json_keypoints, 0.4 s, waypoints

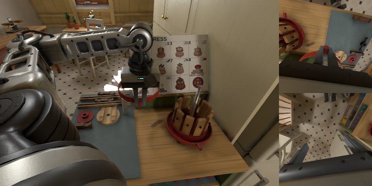R 369 -283 429, 0 0 -100, 0 100 0, 110. L 312 340 242, -1 0 -100, -82 58 1, 14. Base. Head 52 37. Camera 94 68 539, 50 63 -60, 78 -62 0
{"right": {"points": [369.1, -282.7, 548.6, 369.1, -347.8, 428.6, 369.1, -217.8, 428.6]}, "left": {"points": [312.5, 339.7, 361.8, 297.8, 349.5, 241.9, 325.3, 330.0, 241.6]}, "base": [0.0, 0.0, 0.000], "head": [0.900, 0.640]}

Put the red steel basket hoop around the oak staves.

{"right": {"points": [368.8, -283.0, 548.6, 368.8, -347.9, 428.6, 368.8, -217.9, 428.7]}, "left": {"points": [352.3, 327.4, 398.1, 348.6, 336.9, 278.1, 358.3, 319.5, 278.1]}, "base": [-0.2, 0.0, 0.000]}
